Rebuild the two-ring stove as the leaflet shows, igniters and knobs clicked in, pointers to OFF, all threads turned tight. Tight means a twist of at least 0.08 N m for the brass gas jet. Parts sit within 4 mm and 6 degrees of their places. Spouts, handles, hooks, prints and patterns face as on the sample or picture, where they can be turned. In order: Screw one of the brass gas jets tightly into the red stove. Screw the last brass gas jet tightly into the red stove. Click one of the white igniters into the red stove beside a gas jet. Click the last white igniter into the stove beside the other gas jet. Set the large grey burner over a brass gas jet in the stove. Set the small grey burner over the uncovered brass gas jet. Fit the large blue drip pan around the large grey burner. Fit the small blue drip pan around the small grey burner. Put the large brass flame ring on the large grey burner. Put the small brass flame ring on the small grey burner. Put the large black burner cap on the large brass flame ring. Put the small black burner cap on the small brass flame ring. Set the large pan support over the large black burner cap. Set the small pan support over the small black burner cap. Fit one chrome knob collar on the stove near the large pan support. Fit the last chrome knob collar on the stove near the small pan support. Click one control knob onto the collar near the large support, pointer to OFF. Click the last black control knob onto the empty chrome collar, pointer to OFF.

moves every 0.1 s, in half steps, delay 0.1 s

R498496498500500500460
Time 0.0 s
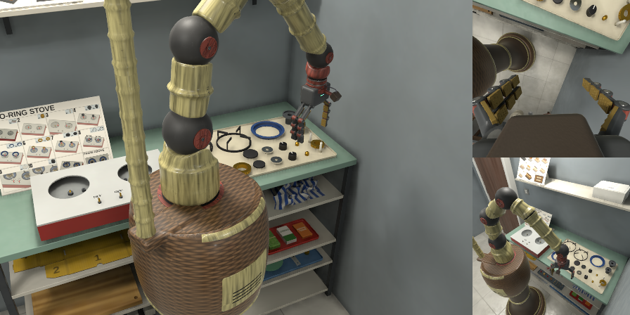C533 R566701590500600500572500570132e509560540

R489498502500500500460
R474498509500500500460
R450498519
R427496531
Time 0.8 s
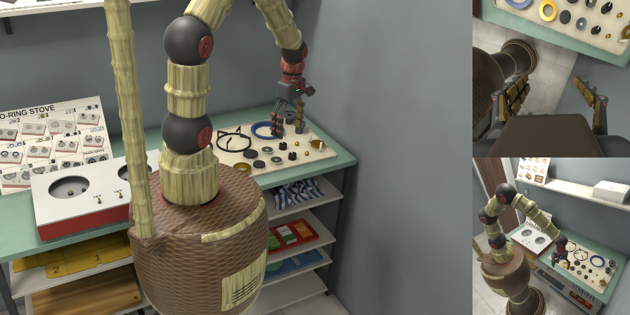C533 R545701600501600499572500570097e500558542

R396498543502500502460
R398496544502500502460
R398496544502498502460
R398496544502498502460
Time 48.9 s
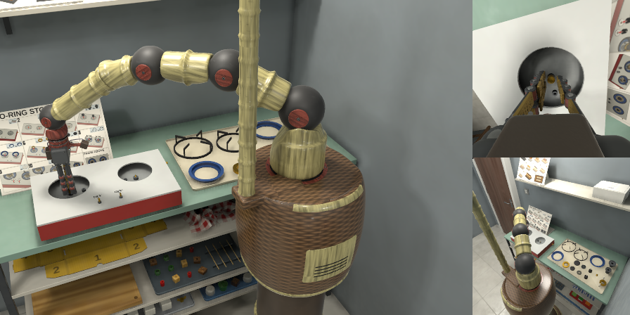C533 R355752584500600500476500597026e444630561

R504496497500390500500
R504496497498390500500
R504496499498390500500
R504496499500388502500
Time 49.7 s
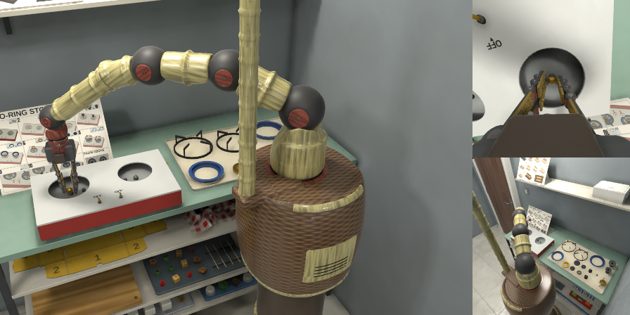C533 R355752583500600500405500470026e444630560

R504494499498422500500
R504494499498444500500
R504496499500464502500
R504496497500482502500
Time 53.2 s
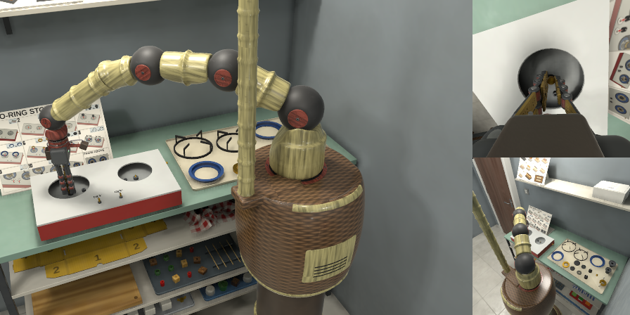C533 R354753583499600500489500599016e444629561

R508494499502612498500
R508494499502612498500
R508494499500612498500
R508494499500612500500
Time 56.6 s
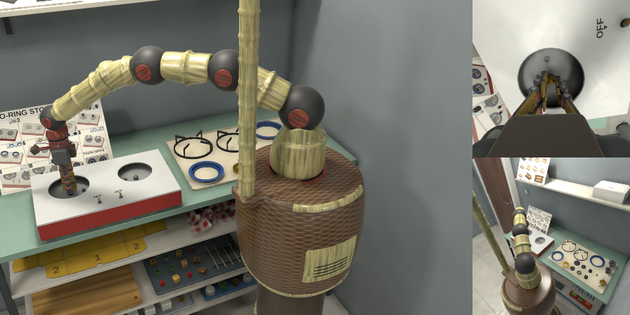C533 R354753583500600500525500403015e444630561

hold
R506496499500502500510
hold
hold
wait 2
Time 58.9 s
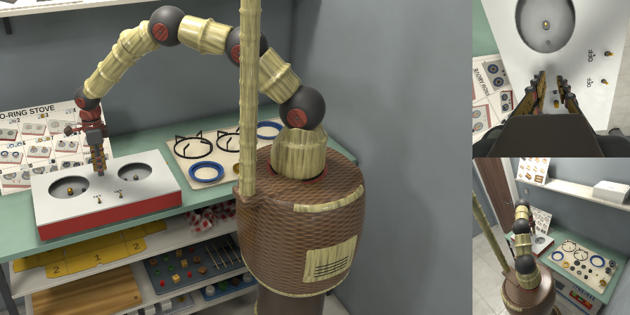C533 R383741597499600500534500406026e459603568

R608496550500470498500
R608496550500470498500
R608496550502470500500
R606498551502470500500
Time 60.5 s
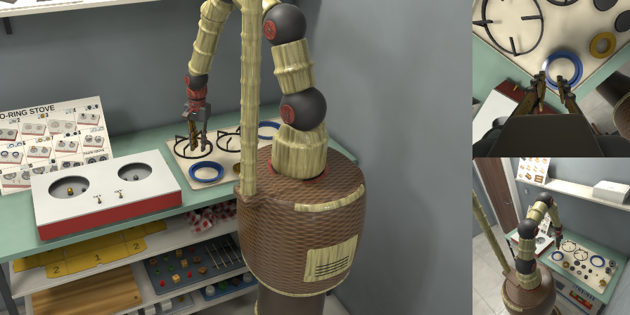C533 R469742638499600500592501462025e502583596

R606496551500470498500
R607498553500470500500
R607498553502470500500
R608498550502470498500
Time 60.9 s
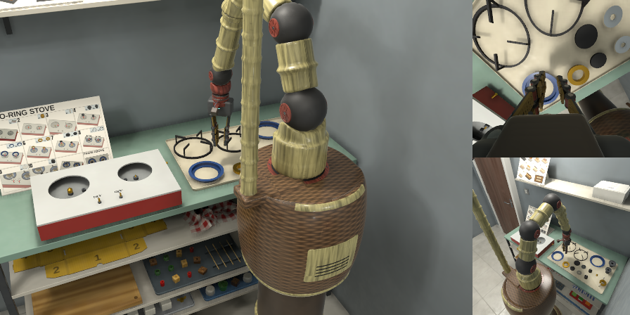C533 R490742648499600500598501482026e514582602

R608498550502470498500
R606498551502470498500
R607498553502470498500
R606498551500470498500
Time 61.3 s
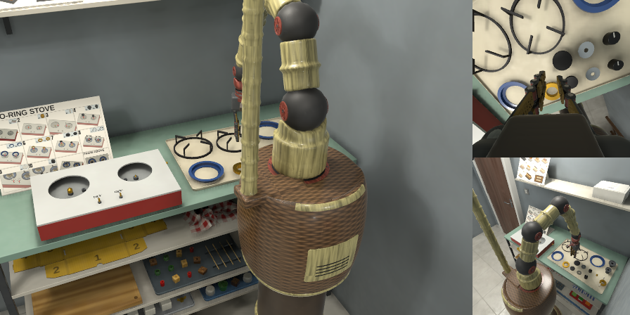C533 R509742657499600500600501500025e527582608

R607498553500470500500
R607498553502470500500
R606498551502472498500
R604498551502476498500
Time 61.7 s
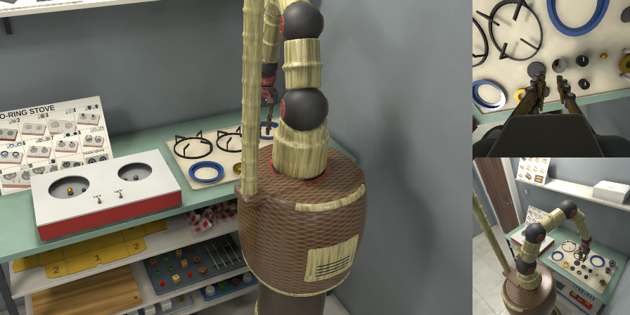C533 R531743668499600499598501521026e540585614

R604500551502480498500
R602504551502484498500
R598514548502488498500
R588522541502492500500
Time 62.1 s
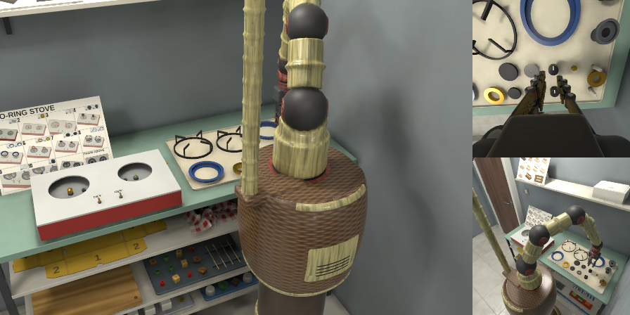C533 R552743678499600500593501537025e552589619

R564530529
R538530518
R516524507
R504512501
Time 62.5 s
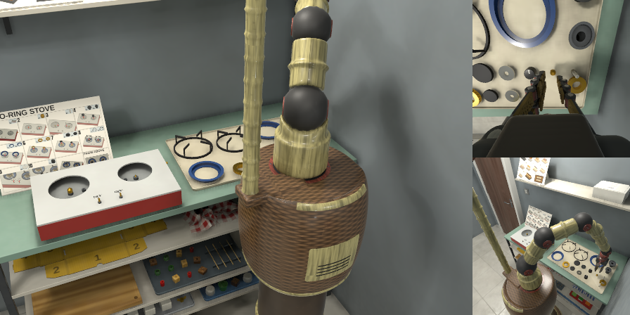C533 R569749686499600500591501541025e560596624

R500504498
R499500496500500498500
hold
hold
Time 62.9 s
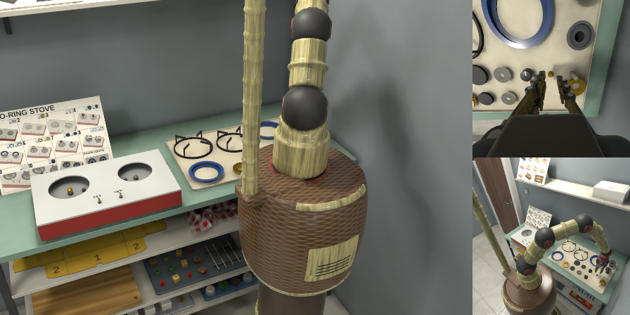C533 R570752687499600500591500541025e561598625

hold
hold
R497496496
R495496495
R493496495
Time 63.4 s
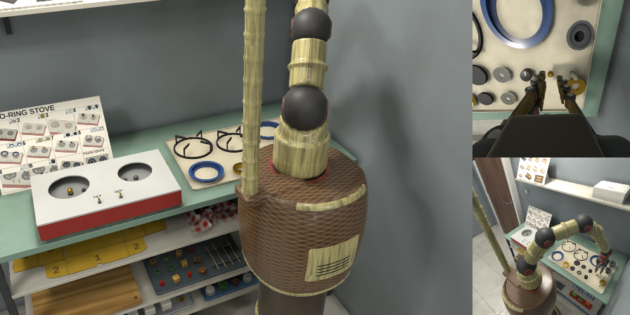C533 R570752687500600500591500541025e561598625

hold
hold
hold
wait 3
R501512494
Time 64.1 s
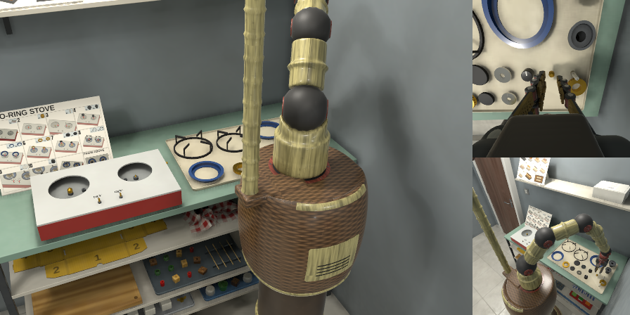C533 R569752687500600500591500541025e560598625

R505530491
R504548489
R501548496
R499542496
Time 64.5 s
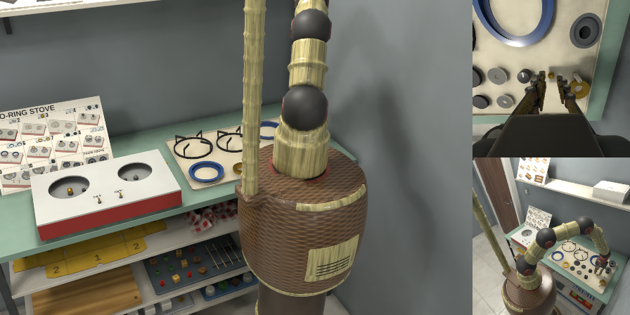C533 R570759686500600500591500541025e561602626

R498530498
R500518498
R500510498
R500502498
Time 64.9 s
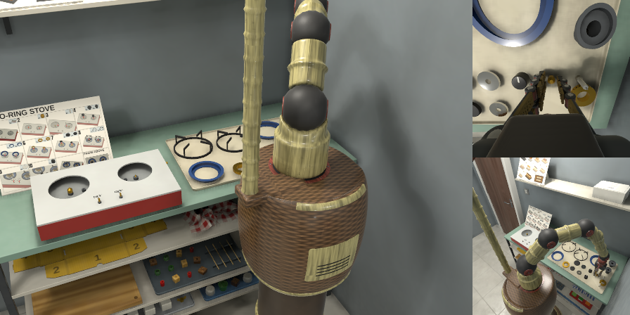C533 R570765686500600500591500541025e561608629

hold
hold
R500496498500500500483
hold
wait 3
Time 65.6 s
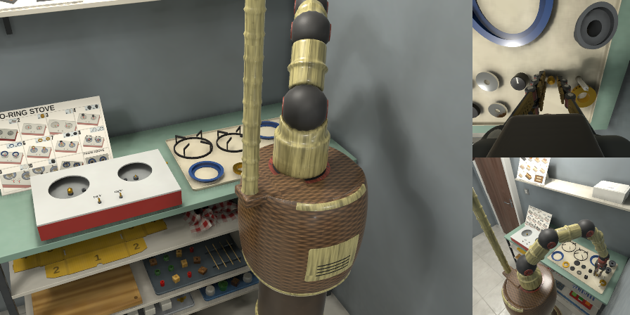C533 R570766686500600500591500541025e561609629

hold
hold
hold
hold
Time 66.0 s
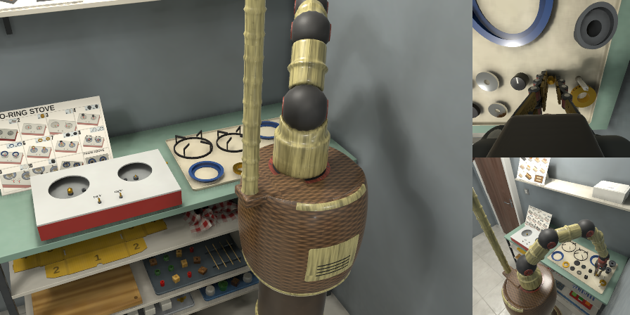C533 R570766686500600500591500541016e561609629

hold
hold
hold
R497478496
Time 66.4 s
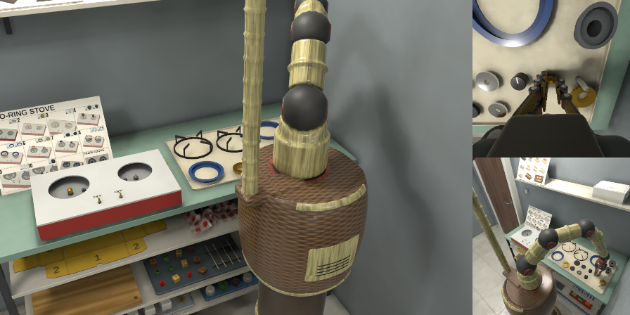C533 R570766686500600500591500541015e561609629

R493458493502500500500
R473442486
R450442470500498500500
R422450459500494500500
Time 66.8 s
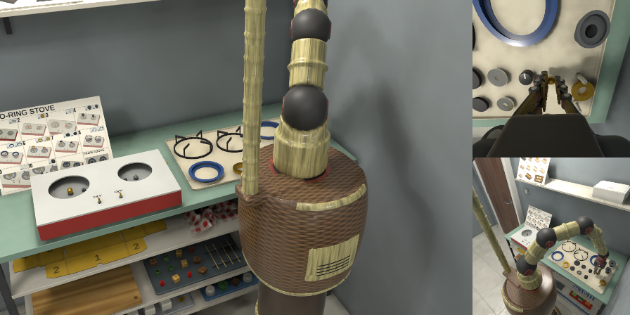C533 R567758684500600501591500541015e560603627

R404462450498490500500
R395476447498484500500
R393480447498482500500
R395486445498480502500
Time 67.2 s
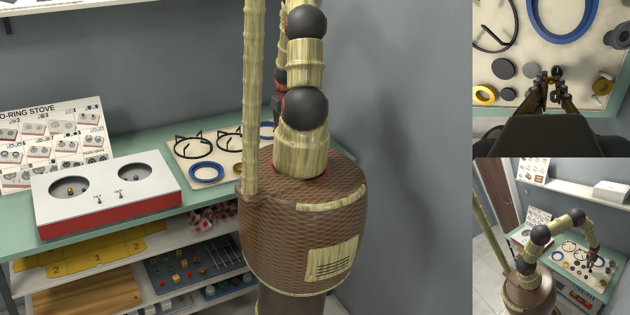C533 R548752675501600501587499549015e549593621

R395486443500478502500
R393486444500476502500
R393486444500478500500
R393486445498478500500
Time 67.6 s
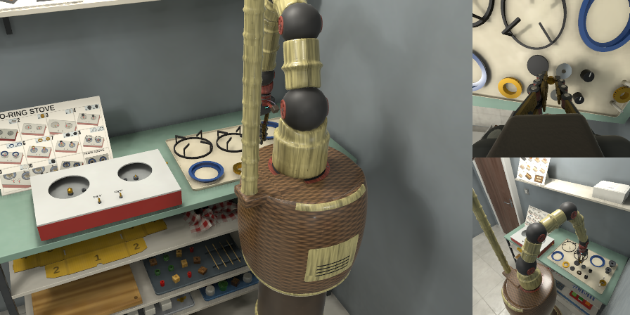C533 R526749664501600501579499561015e536589615

R393486446498478502500
R393486446498478502500
R395486445500478502500
R395486447500476502500
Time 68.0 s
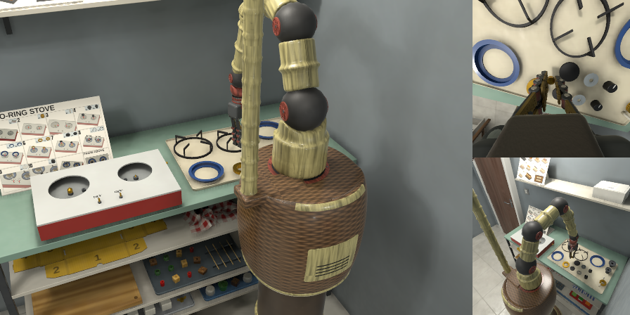C533 R504747654501600501569499572015e522585608

R395486447498476502500
R393488447498478502500
R393488447498478502500
R395486447498478502500
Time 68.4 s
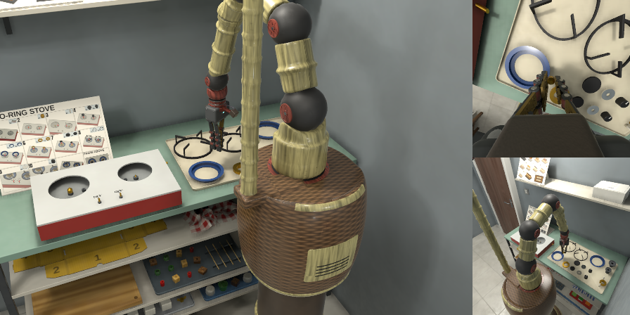C533 R485745644501600501558499581015e509584601

R395486447498478502500
R395486447500478502500
R395486447500478502500
R395486447498478502500
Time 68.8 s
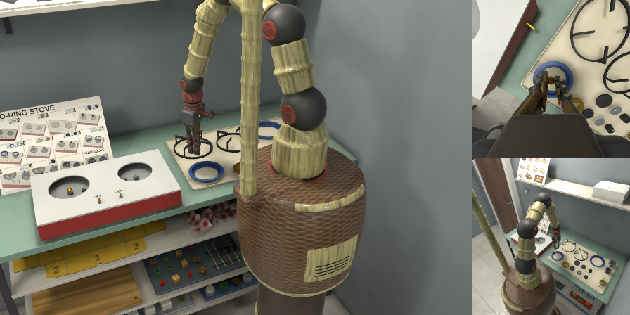C533 R461743632501600501543499590015e498584593

R395486447498478502500
R393486447498476502500
R393486447498478500500
R395488447498480500500
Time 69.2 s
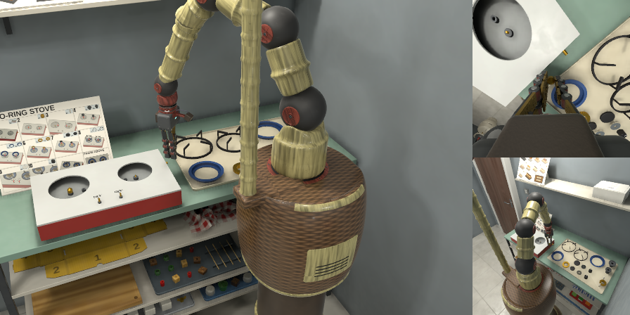C533 R442741623500600501530499595015e487585585

R396488449500484502500
R400492448500488502500
R407496453500492502500
R428506462498496502500
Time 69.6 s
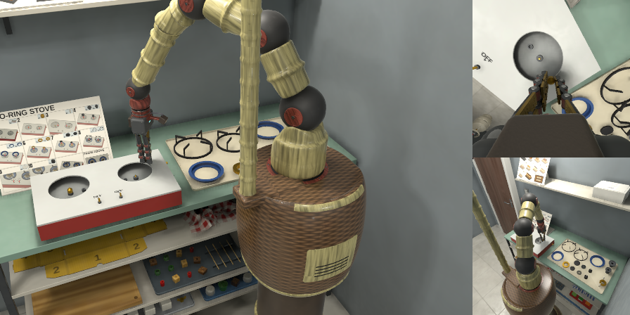C533 R418740612501600501518499598015e476589578

R449512472
R473512486
R491508493
R502502498
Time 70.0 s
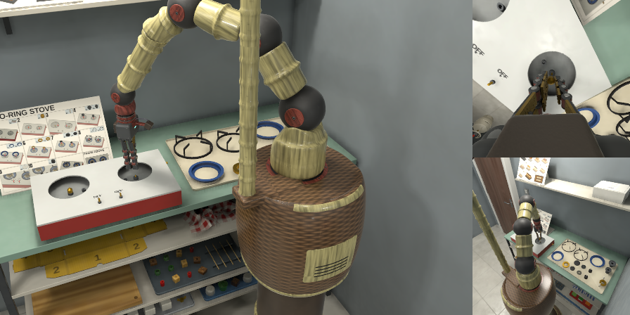C533 R408742607500600500517500599015e470594575

hold
hold
hold
hold
hold
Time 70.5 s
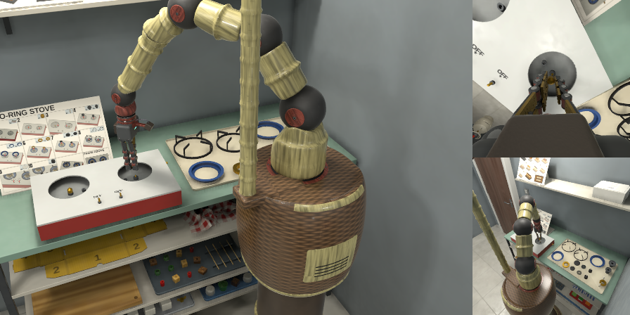C533 R408743607500600500517500599015e470594575

R504496501
R507496503
hold
R506496499
hold
